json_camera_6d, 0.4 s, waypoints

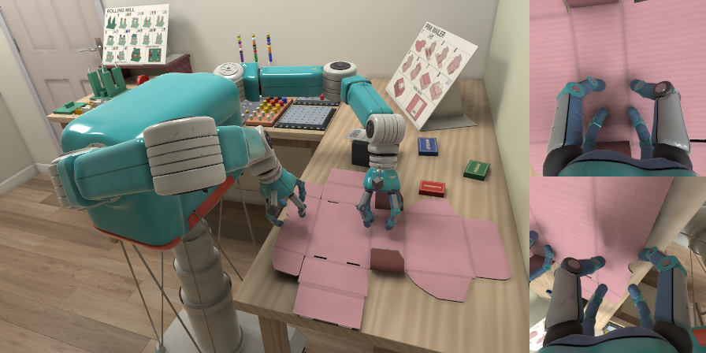R 66 76 914, 42 64 64, -62 -31 72, 49, tips 0 -32 123, 45 0 124, 0 31 123, -31 0 123. L 268 104 894, -1 98 18, -93 6 -37, 50, tips 0 32 123, 31 0 123, 0 -32 123, -30 0 123. Base. Camera 609, -11 -84 -52
{"right": {"position": [0.066, 0.076, 0.914], "rotation": [-0.661, 0.701, -0.266, -0.622, -0.314, 0.717], "gripper": 0.049, "thumb": [0.000, -0.032, 0.123], "index": [0.045, 0.000, 0.124], "middle": [0.000, 0.031, 0.123], "ring": [-0.031, 0.000, 0.123]}, "left": {"position": [0.268, 0.104, 0.894], "rotation": [0.380, 0.172, -0.909, -0.925, 0.064, -0.374], "gripper": 0.050, "thumb": [0.000, 0.032, 0.123], "index": [0.031, 0.000, 0.123], "middle": [0.000, -0.032, 0.123], "ring": [-0.030, 0.000, 0.123]}, "base": [0.000, 0.000, 0.000]}

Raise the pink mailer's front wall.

{"right": {"position": [0.104, 0.060, 0.890], "rotation": [-0.649, 0.713, -0.265, -0.625, -0.301, 0.720], "gripper": 0.050, "thumb": [0.000, -0.031, 0.123], "index": [0.017, 0.000, 0.119], "middle": [0.000, 0.031, 0.123], "ring": [-0.032, 0.000, 0.123]}, "left": {"position": [0.264, 0.119, 0.905], "rotation": [0.392, 0.188, -0.901, -0.919, 0.046, -0.390], "gripper": 0.058, "thumb": [0.000, 0.032, 0.124], "index": [0.031, 0.000, 0.123], "middle": [0.000, -0.040, 0.126], "ring": [-0.051, 0.000, 0.126]}, "base": [0.000, 0.000, 0.000]}
